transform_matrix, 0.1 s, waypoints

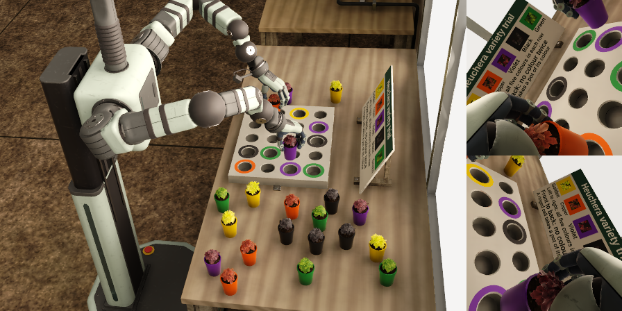R 521 78 133, 1 0 -100, 80 60 0, 38, tips 13 13 105, 18 64 105, 3 63 105, -10 58 102. L 447 291 129, 0 0 -100, -96 26 0, 38, tips 13 -12 105, 18 -63 105, 3 -63 105, -10 -58 102. Base. Camera 692 -1399 1370, -18 74 -65, 98 17 -8
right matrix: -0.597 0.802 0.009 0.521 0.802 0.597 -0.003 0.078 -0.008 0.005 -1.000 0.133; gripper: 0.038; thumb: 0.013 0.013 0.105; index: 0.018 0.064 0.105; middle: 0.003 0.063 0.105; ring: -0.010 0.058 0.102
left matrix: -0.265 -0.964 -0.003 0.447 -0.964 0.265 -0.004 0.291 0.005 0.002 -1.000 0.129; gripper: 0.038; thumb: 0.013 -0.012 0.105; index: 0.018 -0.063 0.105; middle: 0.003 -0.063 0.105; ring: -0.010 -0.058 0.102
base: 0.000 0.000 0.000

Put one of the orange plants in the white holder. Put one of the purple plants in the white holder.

right matrix: -0.605 0.796 0.000 0.520 0.796 0.605 0.000 0.080 0.000 0.000 -1.000 0.129; gripper: 0.024; thumb: 0.013 0.021 0.104; index: 0.018 0.059 0.105; middle: 0.003 0.060 0.105; ring: -0.010 0.059 0.102
left matrix: -0.264 -0.965 -0.004 0.447 -0.965 0.264 -0.001 0.297 0.002 0.004 -1.000 0.127; gripper: 0.024; thumb: 0.013 -0.021 0.104; index: 0.018 -0.057 0.104; middle: 0.003 -0.059 0.104; ring: -0.010 -0.057 0.102
